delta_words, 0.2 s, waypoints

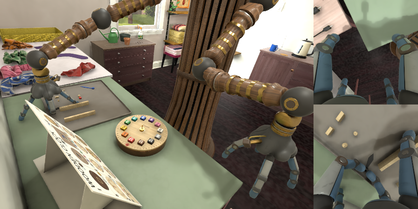R -498 596 767, 1 100 1, 62 0 -78, 11, tips 0 -15 162, 134 0 167, 0 15 163, -133 0 168. L 411 496 407, 0 100 0, -87 0 50, 195, tips 0 110 179, 110 0 179, 0 -110 179, -110 0 179. Base. Camera 603, 6 54 84, 99 -10 0

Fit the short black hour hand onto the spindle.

R left 1 down 1 near 1 tipaway 0 close 11t500503498i500500500m500496497r503500501 L right 0 B500500500
